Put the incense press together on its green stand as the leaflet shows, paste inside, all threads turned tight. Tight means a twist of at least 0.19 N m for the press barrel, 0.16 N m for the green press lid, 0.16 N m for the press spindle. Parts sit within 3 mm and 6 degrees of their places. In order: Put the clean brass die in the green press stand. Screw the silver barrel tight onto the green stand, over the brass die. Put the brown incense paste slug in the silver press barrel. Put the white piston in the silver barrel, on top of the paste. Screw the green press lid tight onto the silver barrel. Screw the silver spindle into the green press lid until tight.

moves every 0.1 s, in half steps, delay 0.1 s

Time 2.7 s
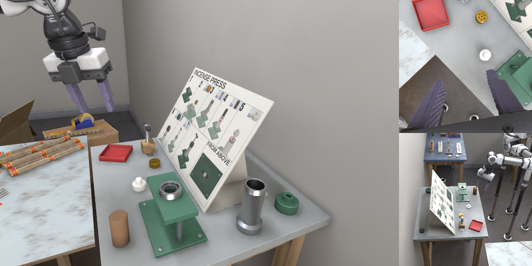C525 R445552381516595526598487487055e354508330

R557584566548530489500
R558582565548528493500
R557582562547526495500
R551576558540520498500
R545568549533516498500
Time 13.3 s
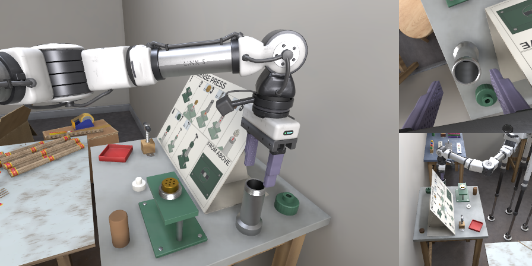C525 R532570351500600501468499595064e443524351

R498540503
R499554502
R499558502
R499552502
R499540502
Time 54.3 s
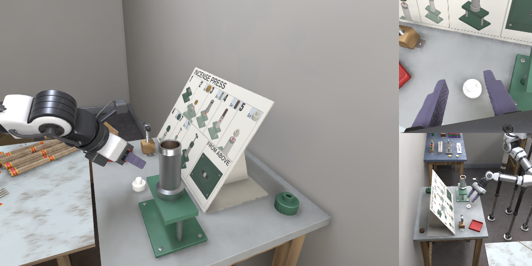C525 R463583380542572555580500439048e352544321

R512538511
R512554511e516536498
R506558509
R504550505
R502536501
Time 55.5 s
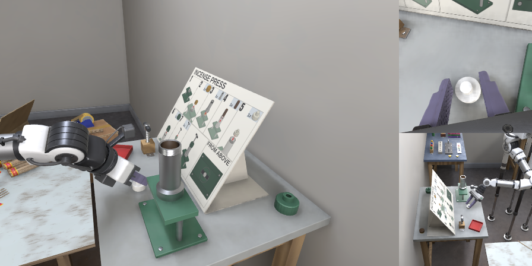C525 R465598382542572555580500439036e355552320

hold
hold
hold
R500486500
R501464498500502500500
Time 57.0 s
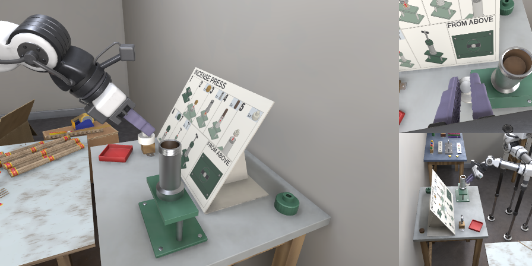C525 R477552363559573534549500413014e353520329

R520462470501514498500
R512496479501508498500
R507512490
R502510497
hold
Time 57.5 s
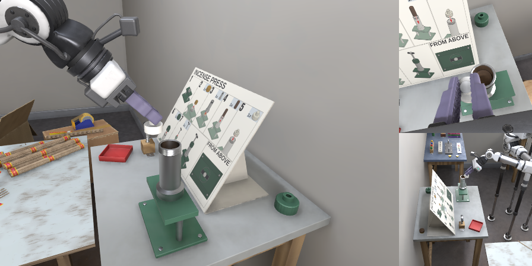C525 R481545356564572527539500408014e355517331

hold
hold
R509502497
R519504493
R528506490500502500500
R532506488
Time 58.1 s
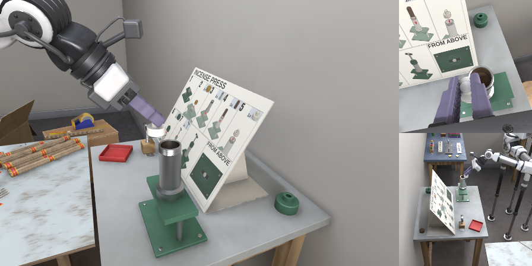C525 R484546354564572527539500408014e358517334

R527508489
R520510492
R511512495
R504512498
R501514498
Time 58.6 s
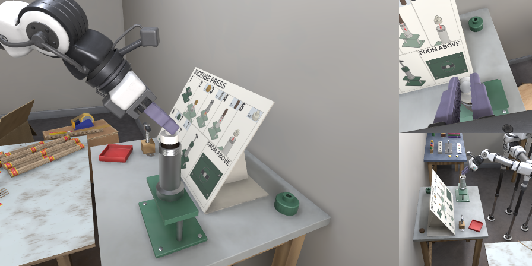C525 R489548352564572527538500408014e362518337

R500518500
R500520500
R500520500
R500516500
R500510500
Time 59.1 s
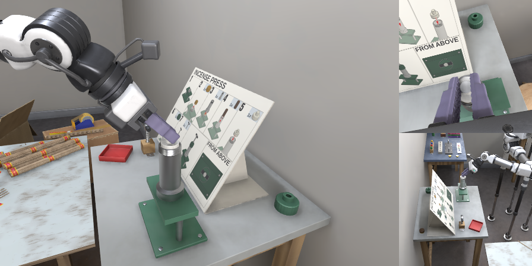C525 R490553352564572527538500408014e362521337

R500506500
hold
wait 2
R500500500500500500540
R500500500500500500540
R500500500500500500540
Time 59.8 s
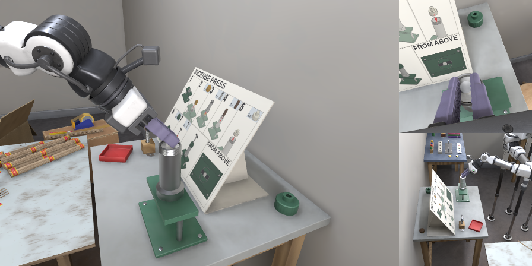C525 R490554352564572527538500408014e362522337

R500500500500500500540
R498502503499498502540
R499502502499500502534
R502500501500500500500
hold
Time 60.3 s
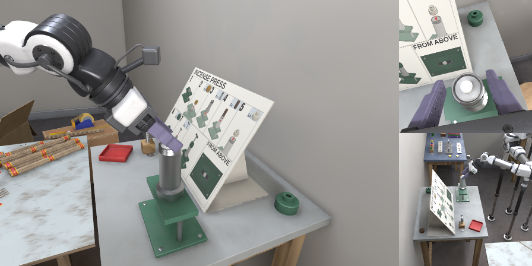C525 R489554352564572526539500408055e362521337

R500500500
hold
R500488500e502484501
R501464498498498499500
R508450498489488498500
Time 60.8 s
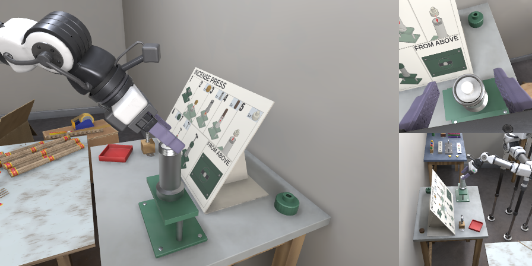C525 R490551352564572527539499408074e362519337

R520456499476474496500
R537472498460458495500
R553486497450444493500
R563494496443434491500e587486546
R565498495441424492500
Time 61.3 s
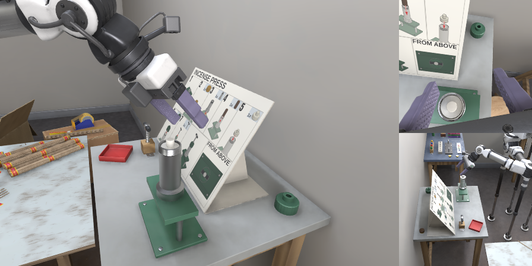C525 R498544352559577524567471432074e373515344

R563498496438418492500
R561498495440414494500
R560500497441412495500e590490524
R557502497444410494500
R553504499447408496500
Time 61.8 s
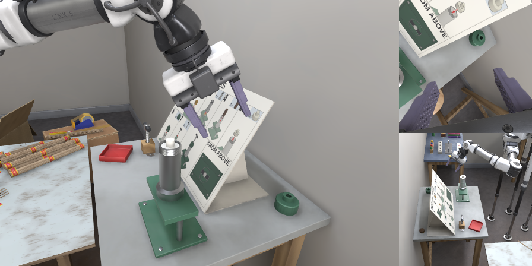C525 R515544351547586519585450518074e398513353

R552508501449408497500
R553510504453406498500e579496504
R552512505455404499500e579492500
R549514506458402501500e574494496
R548518508460402502500e574502494
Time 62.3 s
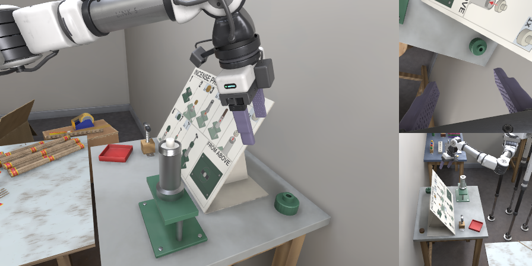C525 R529546352534593514533474591074e420512355

R548518510465402503500e576504490
R548520510466400504500e571504487
R547524512471398505500e570504484
R547526517474398507500e575504480
R547528517476398508500e573506477
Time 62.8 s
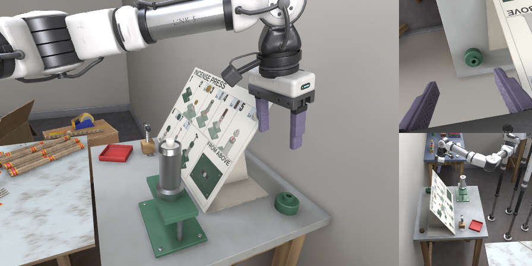C525 R541551355520598508446504584074e440513352

R548534518479398510500e575508470
R549534520482398509500e580504467
R548540522486396510500e581508460
R544556524489400512500e581516453
R541574525491406513500e583524444
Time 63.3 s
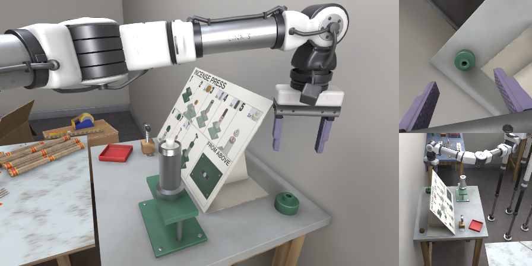C525 R555563361504600502400504497074e465515341

R530590527494430508500e567530453
R512604525499466504500
R498598525
R495576518
R497548512
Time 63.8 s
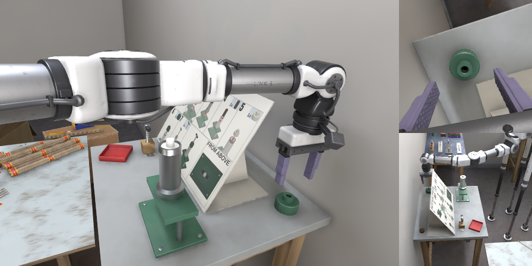C525 R558585366499600499406499465074e475523334

R499520504
hold
hold
R500500500
R501512498
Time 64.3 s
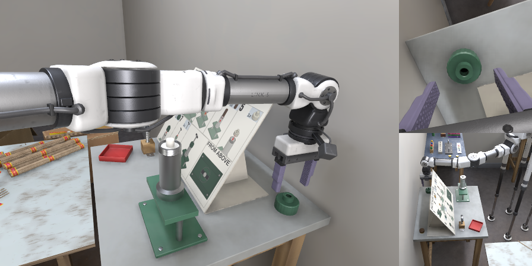C525 R558589367499600500406499466074e475526333

R501530498
R501546498
R501554498
R501554498501500498500
R500542500
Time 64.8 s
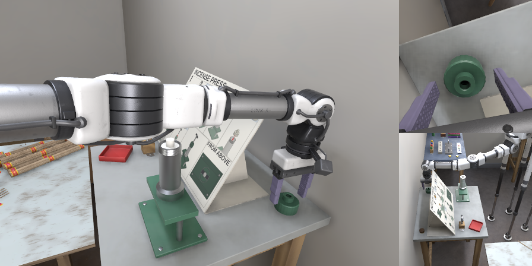C525 R559600367500600500406500465074e476532331

R500526500
R500510500
R500502500
hold
hold
R500500500500500500460
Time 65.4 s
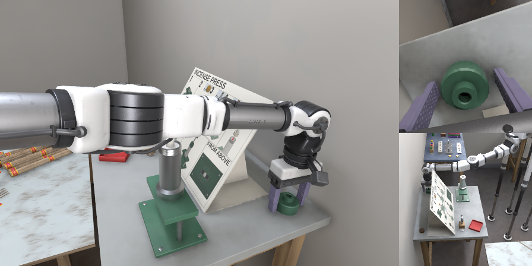C525 R558603367500600500406500466074e477534330

R500500500500500500460
R500500500500500500460
R500500500500500500460
R500500500500500500460
R500500500500500500490
R500486500500500500490
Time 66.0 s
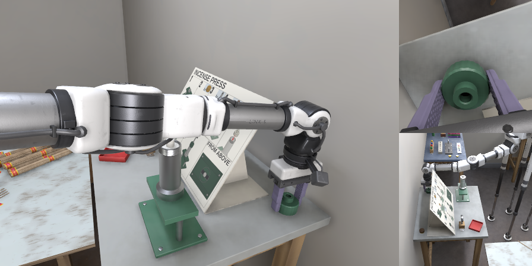C525 R558603367500600500406500466055e476534330

R500464500500498500490e498478511
R497434498500496500500e486462522
R492408490498492499500
R481396475497488501500
R465398458499486502500
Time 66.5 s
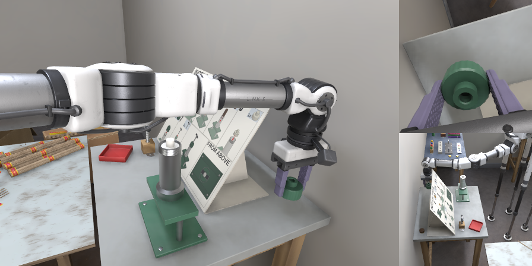C525 R557588365501600500408500462055e473528335

R449412442500486500500
R430430432500484500500e418482551
R412442437499482502500e407488546
R399446453496482502500e406490541
R392444474497482501500e402488536
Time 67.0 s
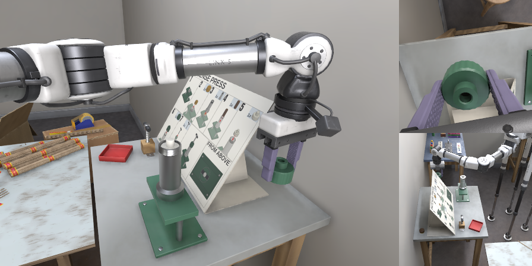C525 R540568350500600501414501449055e453522348

R387444490499482502500e395466531
R385444500499482502500e390454525
R385444508497482501500e385436515
R387448511497482501500e383444506
R390448514499484502500e390442496
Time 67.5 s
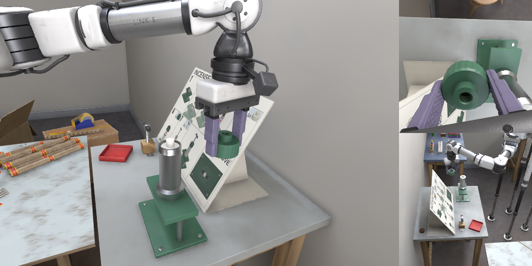C525 R510554349501600500424501435055e425512355

R403452512499488502500e401442490
R418466511499490502500e418458486
R442486507
R465510506500496500500
R484520502500496500500
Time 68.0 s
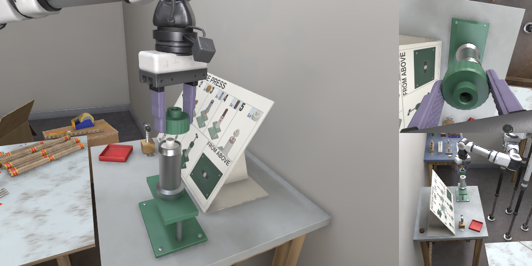C525 R489546351500600500430500429055e401501353

R494512501
hold
hold
R500510500
R499520502
R499526502
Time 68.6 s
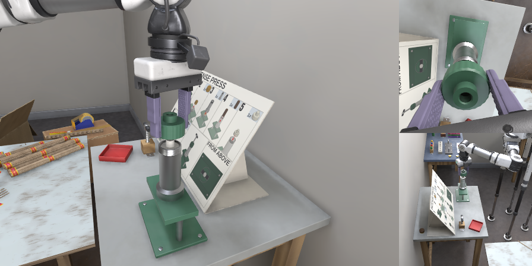C525 R488549352500600500431500428055e399503353

R500524500
R500520500
R500516500
R500512500
R500510500
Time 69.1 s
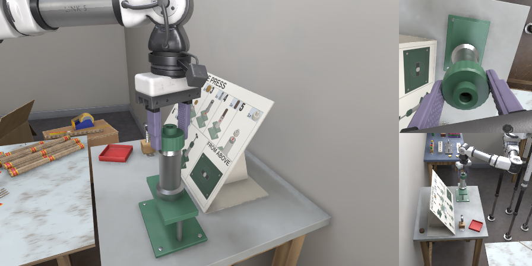C525 R488555352500600500431500428055e398506353

R499506502
hold
hold
R501504503500546500500e500502500
R501504503500594500500
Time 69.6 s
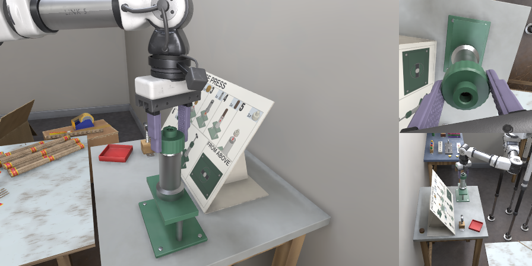C525 R488556352500600500423500436055e398507353

R501504503500614500500
R501504503500616500500e499514502
R501504503498616499500
R501504503498616499500e502514501
R501504503498616499500
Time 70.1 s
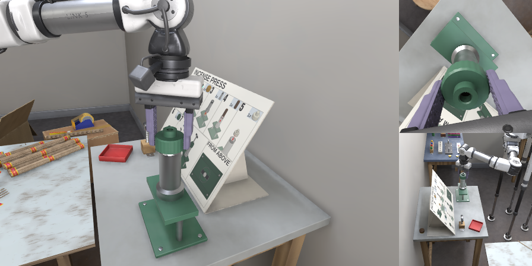C525 R488556352500600500403500524055e399510353

R501504503498616499500e497512501
R501504503498616499500
R501504503498616499500e497512501
R501504503498616499500
R501504503498616499500e496502499
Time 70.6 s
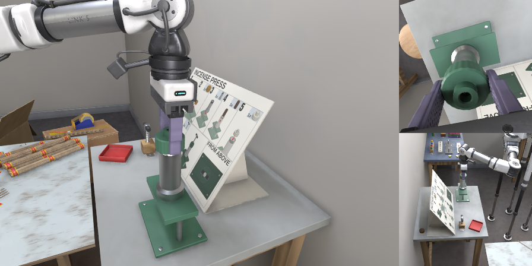C525 R488556352499600501472499596055e399513354

R501504503498616499500e497478498
R501504503498616499500e497480498
R501504503498616499500
R501504503497616501500e502510501
R500504500497616501500
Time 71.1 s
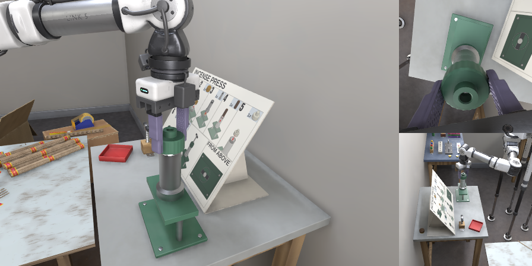C525 R488556352500600501569499572055e399511353

R500504500497616501500e502512501
R499504502497618501500
R499504502497618501500e504510501
R499504502497616501500e498486499
R499504502500616500500e497472498
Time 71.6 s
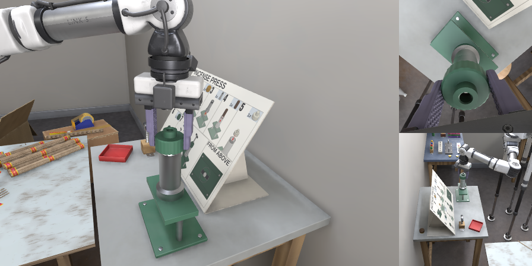C525 R488556352500600500597500475055e399514354

R499504502500616500500
R499504502500608500500e504506501
R499504502500570500500
hold
hold
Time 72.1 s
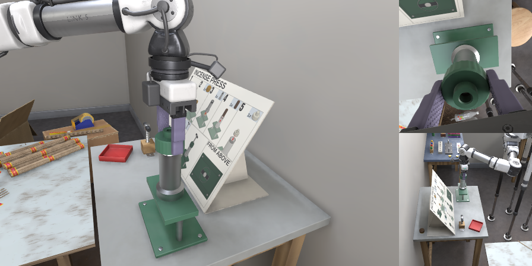C525 R488556352500600500548500412055e399512353

hold
R500500500
hold
hold
hold
R500500500500500500510
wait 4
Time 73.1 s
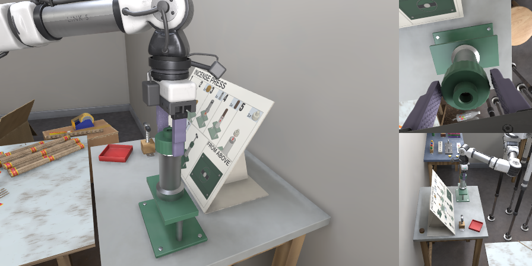C525 R488556352500600500547500412065e399512353

hold
R500502500500484500500
R499502502500440500500
R499504502500402500500e498490499
R499502502500388500500
R500500500500386500500e498488499
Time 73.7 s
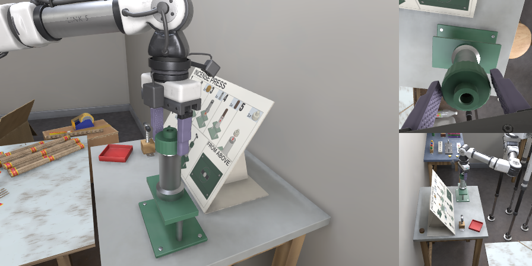C525 R488557352500600500577500436065e399511353

R500500500499386502500e498484499
R500500500499386502500
R500500500500384500500e497484498
R500500500502384501500
R500500500502384501500e497482498
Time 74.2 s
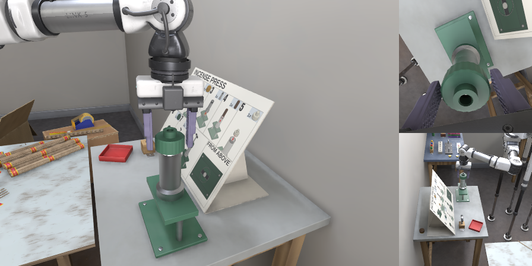C525 R488557352500600500594500535065e398508353

R500500500500386500500
R500500500500386500500e499482497
R500500500499386502500
R500500500499384502500e499480497
R500500500500384500500
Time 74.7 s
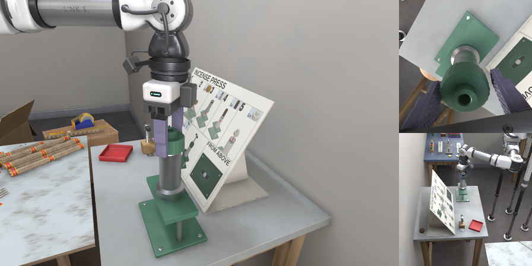C525 R488557352500600500517500599065e398503352

R500498500500386500500e498478496
R500500500500386500500
R502500501500384500500e501476496
R500500500499384502500
R500500500499386502500e499474494
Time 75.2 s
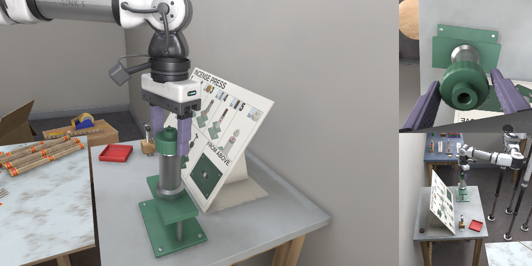C525 R488557352500600500423500564065e398498352

R500500500502386501500
R500498500502386501500e500472493
R500500500500386500500
R499500502500384500500e501470491
R500500500500402500500
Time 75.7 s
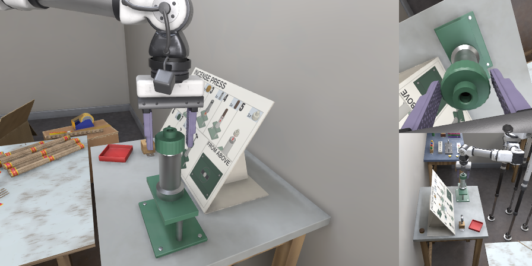C525 R488557352500600500406500466065e398491350

R500500500500446500500
R500500500500482500500
hold
hold
R500500500500502500460
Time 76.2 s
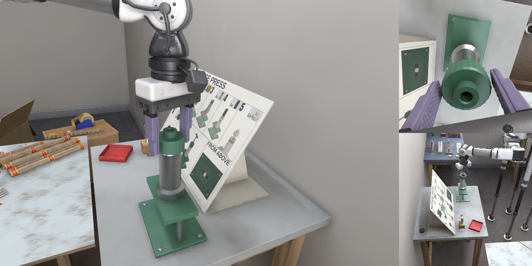C525 R488557352500600500431500427065e398488349

R500500500500502500460
R500500500500500500460
hold
R502500501500500500490
R502500501500500500490
R502500501500518500490
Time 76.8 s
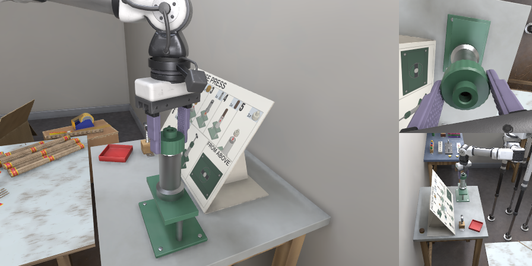C525 R487557352500600500431500428055e398488349

R502500501500560500500e499512504
R502500501498598499500
R502500501498614499500e497526508
R500500500499614497500
R500500500501614498500e497524505
